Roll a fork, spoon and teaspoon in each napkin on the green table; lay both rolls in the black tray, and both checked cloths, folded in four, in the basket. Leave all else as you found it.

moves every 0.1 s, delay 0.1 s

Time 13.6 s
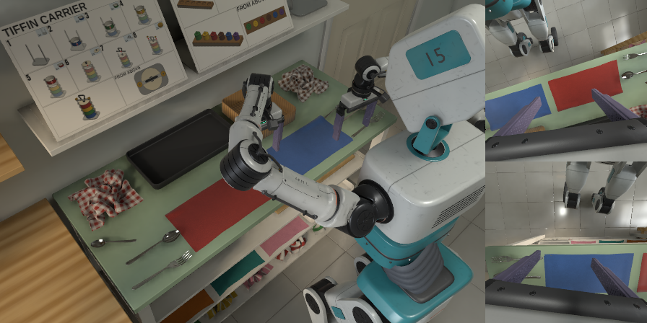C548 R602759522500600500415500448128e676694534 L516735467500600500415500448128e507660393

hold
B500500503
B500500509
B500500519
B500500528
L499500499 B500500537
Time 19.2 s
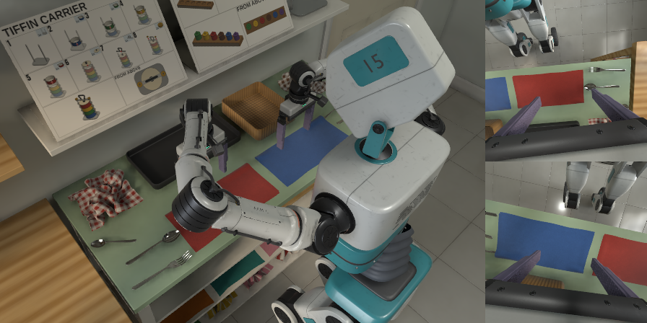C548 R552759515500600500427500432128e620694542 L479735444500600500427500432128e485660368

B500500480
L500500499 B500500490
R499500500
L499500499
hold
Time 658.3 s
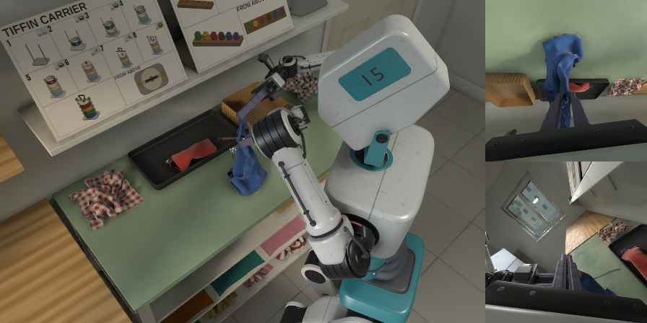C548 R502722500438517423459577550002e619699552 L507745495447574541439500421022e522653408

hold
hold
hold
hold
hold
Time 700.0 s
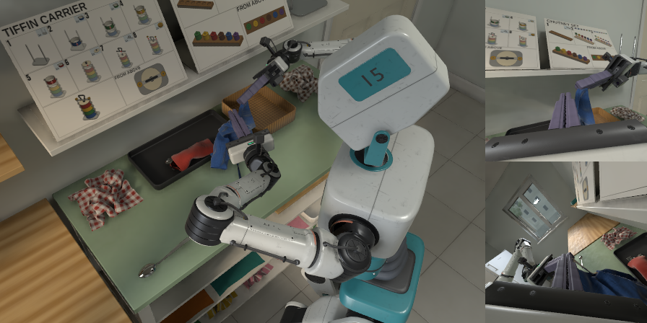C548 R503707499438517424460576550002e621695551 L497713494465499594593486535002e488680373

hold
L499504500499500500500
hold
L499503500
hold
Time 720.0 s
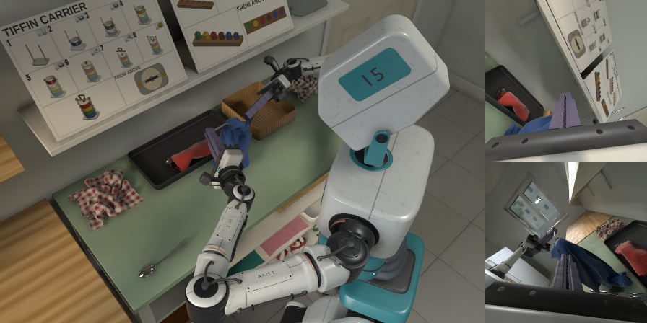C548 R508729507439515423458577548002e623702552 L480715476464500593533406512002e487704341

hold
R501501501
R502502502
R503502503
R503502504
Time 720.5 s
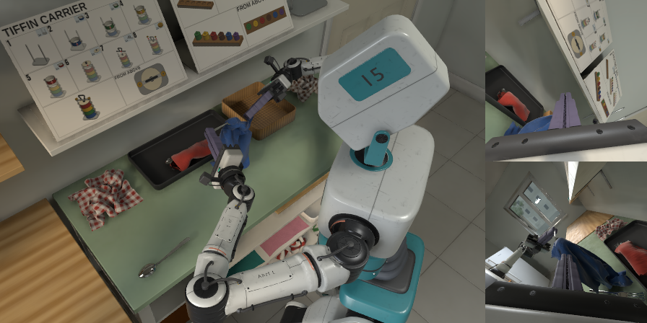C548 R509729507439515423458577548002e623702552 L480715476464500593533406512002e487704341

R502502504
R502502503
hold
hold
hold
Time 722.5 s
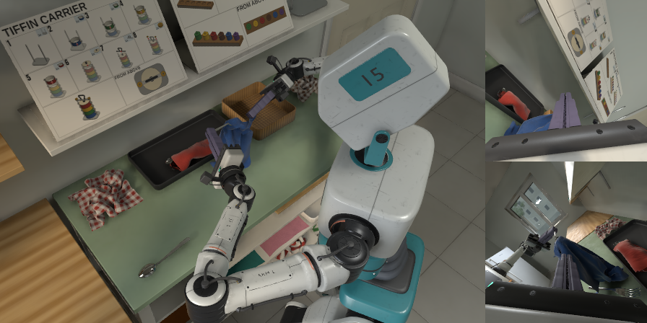C548 R511730510439514422458577548002e625703551 L481716477465500594533407513002e487704341

hold
hold
hold
hold
R502503504
R503503505
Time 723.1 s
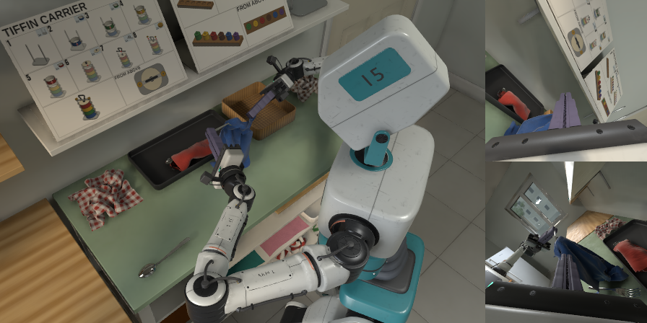C548 R511730510439514422458577548002e625703551 L481716477465500594533407513002e487704341

R503504506
R503503505
R503503505
R503504506
hold
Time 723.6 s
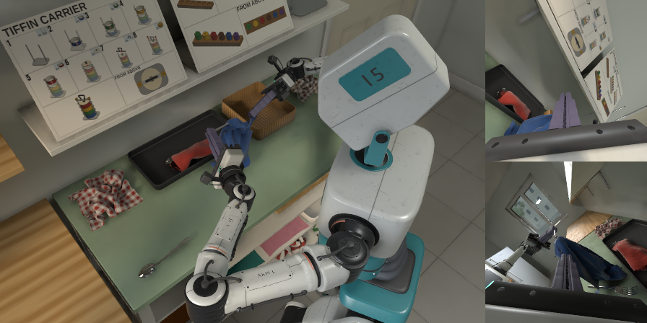C548 R512731511439514422457577548002e625703551 L481716477465500594533407513002e487704341

R502503504
hold
hold
hold
hold
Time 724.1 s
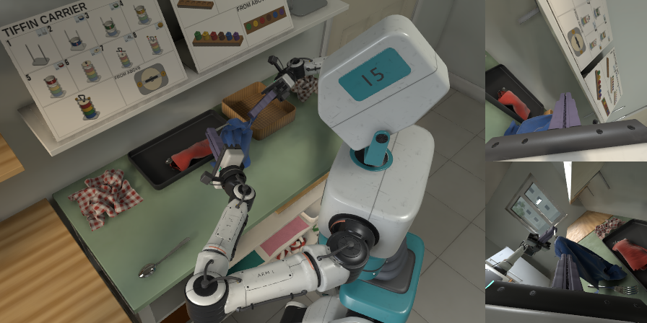C548 R512731511439514422457577547002e625703551 L481716477465501594533407513002e487704342

hold
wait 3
R502504505
R503504506
R504504507
R504505507
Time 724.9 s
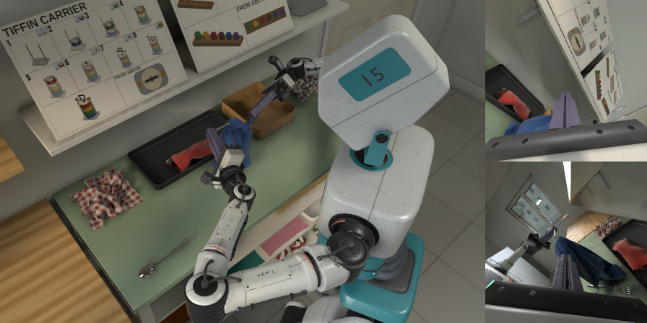C548 R512731511439514422457577547002e625703551 L481716477465501594533407513002e487704342

R504503505
R503503504
hold
hold
hold
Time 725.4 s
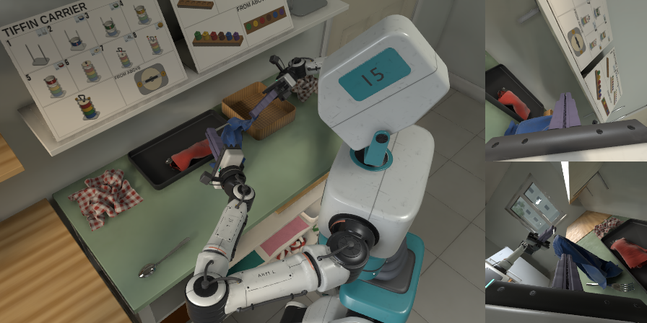C548 R513732513438514422458577548002e626703551 L481716477465501594533407513002e487704341

hold
hold
hold
hold
hold
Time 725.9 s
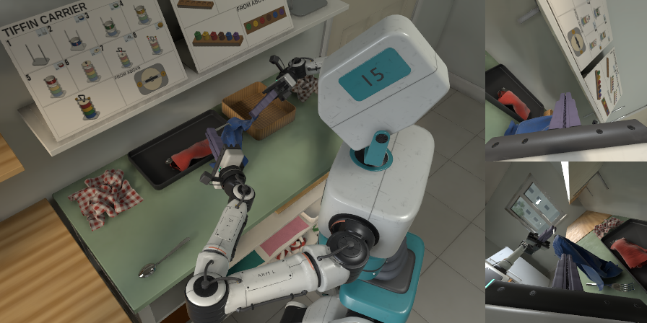C548 R513732513438514422458577548002e626703551 L481716477465501594533407513002e487704341

R503503504
R503503505
R504504506
R504505506
R504505506
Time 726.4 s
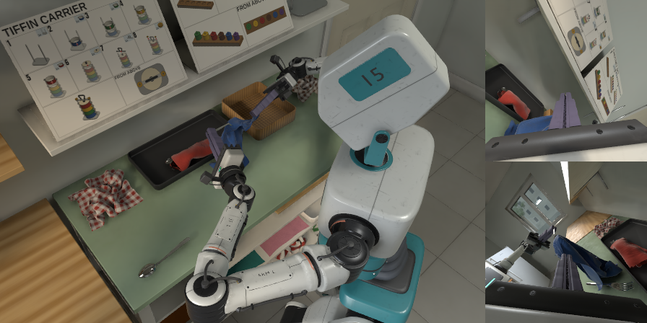C548 R514732514439514422457577548002e627704551 L481716477466501594533407513002e487704341

R504504506
hold
hold
R502504504
hold
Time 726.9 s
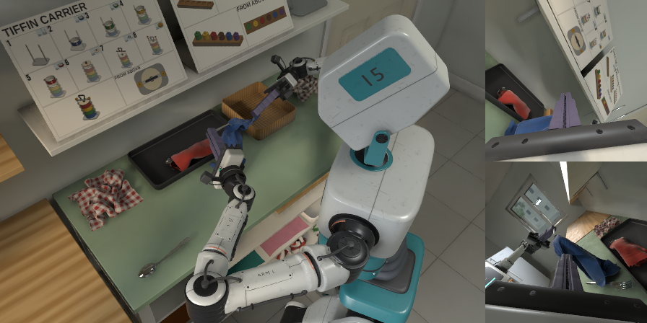C548 R515733514438514422457577548002e627704551 L482716477466501594533407513002e487704341

hold
hold
hold
hold
hold
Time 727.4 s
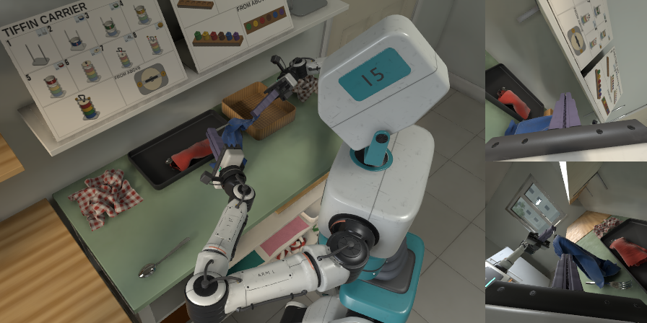C548 R515733514438514422457577547002e627704551 L482716477466501594533407513002e487704341

hold
hold
hold
hold
hold
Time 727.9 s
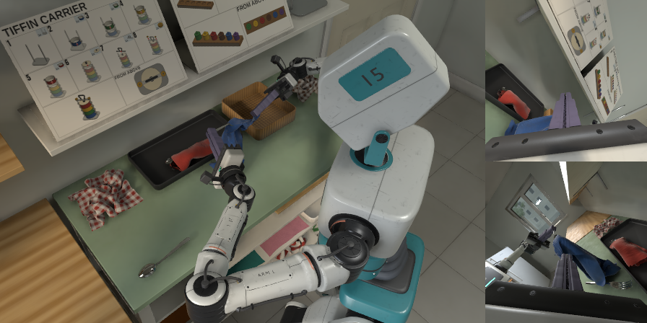C548 R515733514438514422457577547002e627704551 L482716477466501594533407513002e487704341

hold
hold
hold
hold
hold
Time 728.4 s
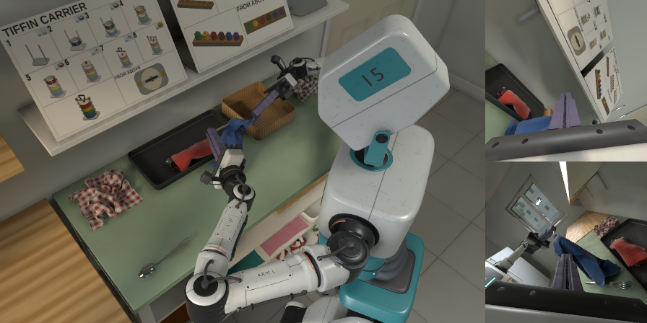C548 R515733514438514422457577547002e627704551 L482716477466501594533407513002e487704341

hold
hold
hold
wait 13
R501503502
R499503499
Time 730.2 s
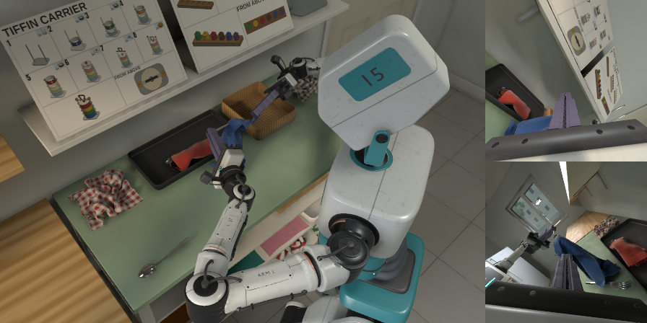C548 R515733514438514422457577547002e627704551 L482716477466501594533407513002e487704341

R496504495
R493504493501500499510
R492503492501500500506
R493503492501500500521
R496502494502500501500
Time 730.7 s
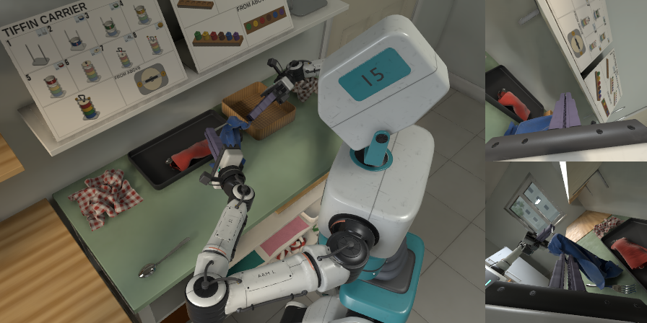C548 R511734511438515423458577548010e625704551 L480715476464500593533406512002e487704341

R498501496503500502522
R500501500507500505500
R502501503510500508504
R504501505512500510500
R505501505513499511500
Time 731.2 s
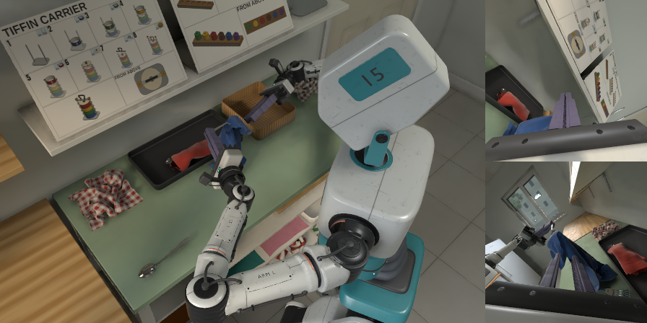C548 R511735510437518425451566557028e625704551 L480715476464500593533406512002e487704341

R504500505514499512500
R504501505514500512503
R504501505513500511500
R504500506513500511500
R504500505513500511500
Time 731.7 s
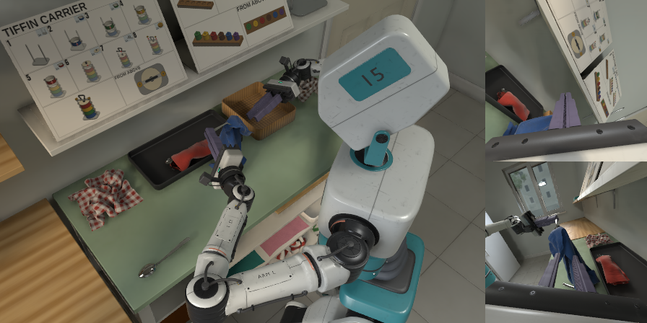C548 R513735513433523430439537570031e631705550 L480715476464500593533406512002e487704341

R504500505513500511500
R504501505513500511500
R503501506513500510503
R503500504510500508500
R502500503506500506500
